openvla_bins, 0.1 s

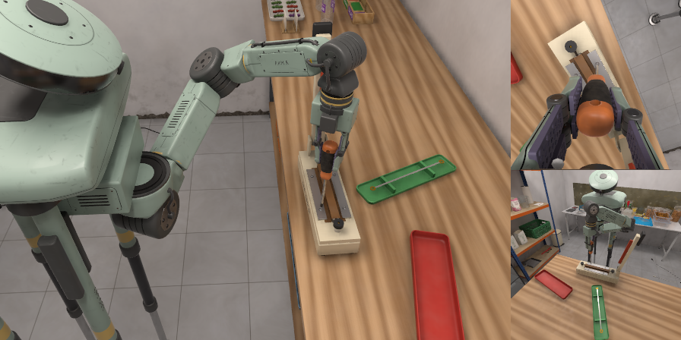R 161 -30 981, 1 74 68, -91 -27 31, 31. Base. Camera 889, -1 -73 -68

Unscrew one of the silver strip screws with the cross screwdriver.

127 128 128 129 160 158 46 128 128 128
